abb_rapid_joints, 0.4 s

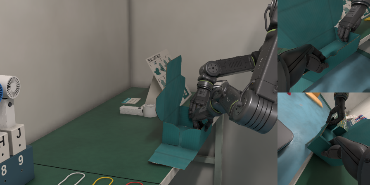R joints 18 43 -46 103 69 -57 -59, 398 -131 844, 12 -1 -99, 1 100 -1, 1, tips 12 48 102, 17 61 105, 3 62 104, -11 62 102, -23 67 92. L joints 10 39 -65 121 -8 -54 78, 348 30 859, 4 -37 -93, -99 14 -9, 0, tips 12 -32 103, 17 -41 103, 4 -39 104, -10 -38 101, -24 -40 92. Torso joints 830. Base. Camera -2 1522 1369, 36 -90 -24, -93 -37 -1
T_ROB_R: MoveAbsJ [17.7,43.1,-46.0,103.3,68.7,-57.2,-58.7], vmax, fine, tool0;
T_ROB_R: g_MoveTo 0.9;
T_ROB_R: Set_thumb [12.1,48.0,101.7];
T_ROB_R: Set_index [16.9,60.8,104.6];
T_ROB_R: Set_middle [3.3,62.1,104.2];
T_ROB_R: Set_ring [-10.8,62.3,101.7];
T_ROB_R: Set_little [-22.9,67.4,92.0];
T_ROB_L: MoveAbsJ [10.4,39.2,-64.8,121.3,-7.6,-53.6,77.8], vmax, fine, tool0;
T_ROB_L: g_MoveTo 0.0;
T_ROB_L: Set_thumb [12.3,-31.7,103.4];
T_ROB_L: Set_index [16.9,-40.5,103.5];
T_ROB_L: Set_middle [3.6,-39.1,103.7];
T_ROB_L: Set_ring [-10.2,-37.7,101.4];
T_ROB_L: Set_little [-23.7,-39.7,91.9];
Set_torso [829.6];
Set_base [0.0,0.0,0.0];

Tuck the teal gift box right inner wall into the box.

T_ROB_R: MoveAbsJ [22.4,39.9,-46.8,97.1,74.2,-63.8,-59.2], vmax, fine, tool0;
T_ROB_R: g_MoveTo 0.0;
T_ROB_R: Set_thumb [19.8,78.8,78.7];
T_ROB_R: Set_index [16.8,45.4,100.5];
T_ROB_R: Set_middle [3.4,57.1,102.8];
T_ROB_R: Set_ring [-10.7,57.5,100.7];
T_ROB_R: Set_little [-22.9,66.0,92.0];
T_ROB_L: MoveAbsJ [16.5,38.5,-65.7,121.0,5.1,-58.4,76.0], vmax, fine, tool0;
T_ROB_L: Set_thumb [15.8,-65.3,83.3];
T_ROB_L: Set_index [15.8,-23.8,93.4];
T_ROB_L: Set_middle [4.6,-27.4,96.2];
T_ROB_L: Set_ring [-9.2,-34.8,100.5];
T_ROB_L: Set_little [-23.6,-39.7,91.9];
